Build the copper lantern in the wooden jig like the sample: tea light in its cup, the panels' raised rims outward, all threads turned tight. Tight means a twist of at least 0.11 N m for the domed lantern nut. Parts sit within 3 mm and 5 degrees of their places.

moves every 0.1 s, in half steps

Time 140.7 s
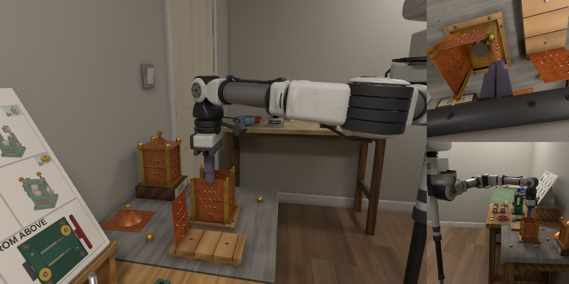C513 R492568421501600500475500403000e557513358

hold
R500506500
hold
hold
R500506500500500500528
hold
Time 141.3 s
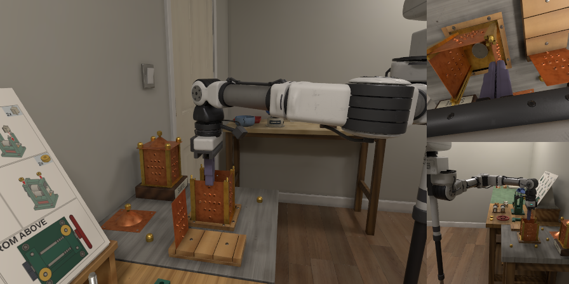C513 R492569421501600500475500403000e557513358

hold
hold
hold
hold
hold
hold
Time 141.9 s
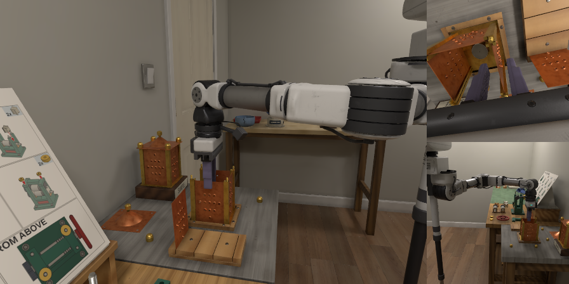C513 R492570421501600500475500403028e557513358

R500484500500482500500
R500466498500462500500
R493450489500440500500
R483448476500424500500e506464499
R471458457500410500500
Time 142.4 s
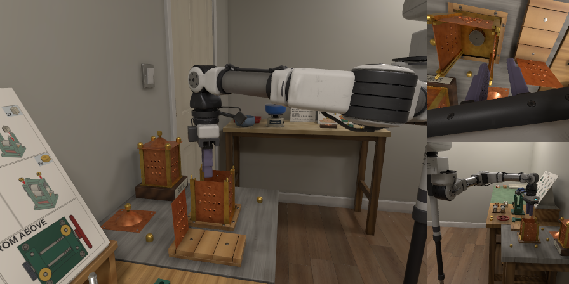C513 R490560418500600500521500402028e558509358

R462476442500406500500
R455492432500404500500e504492498
R452498431500404500500e502492500
R457500434500410500500e498494502
R464502444500420500500e498498502
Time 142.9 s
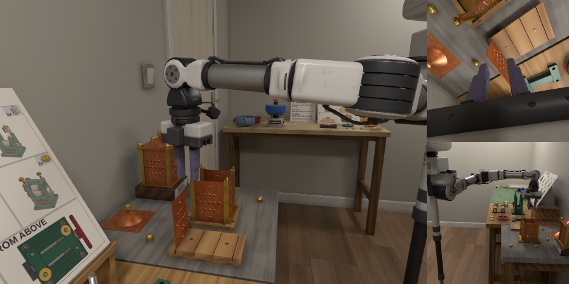C513 R479558401501600500586499449028e558506358

R474510461500436500500e498500502
R486518479500454502500
R495514492498476502500
hold
R500500500500500500500
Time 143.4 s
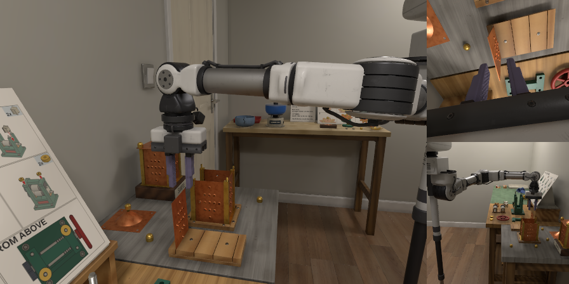C513 R476561397500600500597500475028e558506358

hold
R500502500
R498516500
R498530502
R498538502
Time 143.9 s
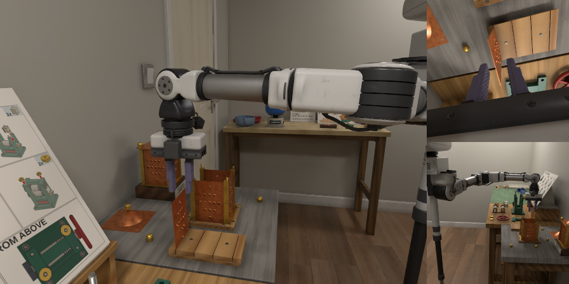C513 R476564397500600500597500475028e558508358

R500534500
R500520500
hold
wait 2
R500500500500500500472
hold
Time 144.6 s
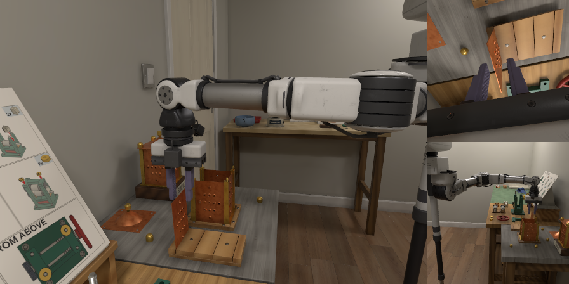C513 R476568397500600500597500475028e558511357

hold
hold
hold
hold
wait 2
R500480500
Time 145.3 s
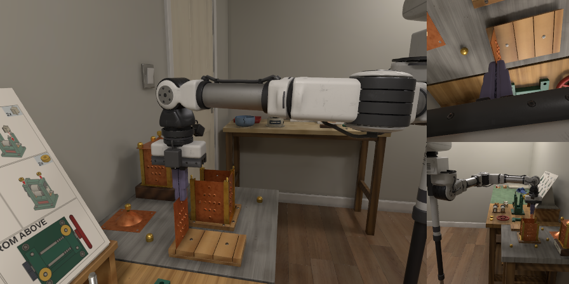C513 R476568397501600500597500475000e558511357

R500458500500504500500e498474504
R500432500500516500500e499464506
R500418500500532500500e499460508
R500418502500562500500e497464510
R500428504500588500500e497470510
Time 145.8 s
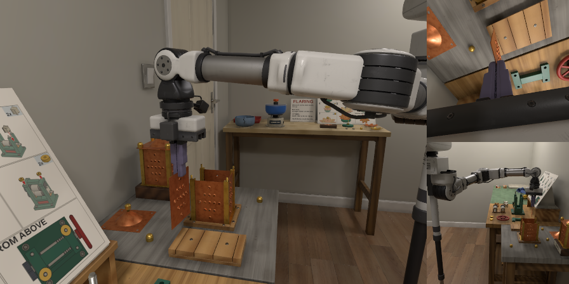C513 R476552397501600500588500453000e558503359

R501436508500602500500e495478511
R503440514500606500500e497478510
R504444522500608500500e495482513
R505448530500606500500e490482517
R506456538500606500500e488488517
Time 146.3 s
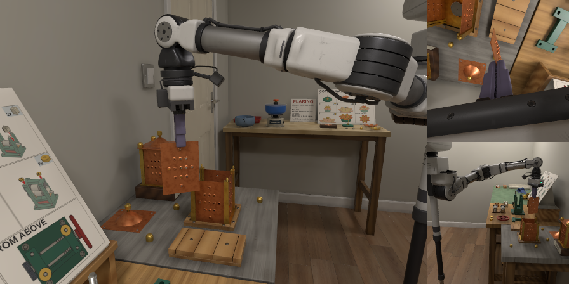C513 R476537402501600500516500401000e556498362

R509464545500606500500e488492517
R512476553500606500500e490482519
R512482557500606500500e492472521
R512490557500606500500e490486519
R512496559500606502500e484502518
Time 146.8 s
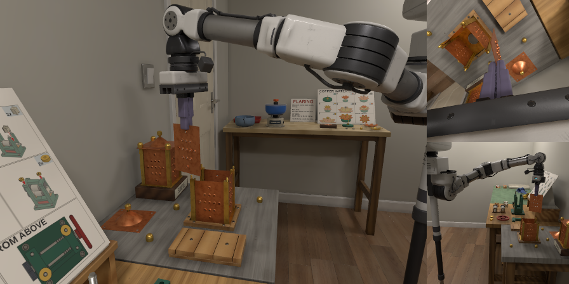C513 R479531415501600500430501429000e553493367

R512500559500606502500e482510518
R512500559500604500500e478512522
R513500561500600500500e484494524
R513502561500590500500e490482523
R511514547500562500500e492492517
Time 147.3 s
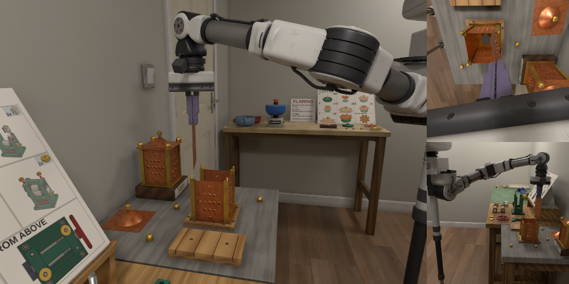C513 R482531429501600500400501503000e549493372

R507526531500532500500
R501522514500512500500
hold
hold
hold
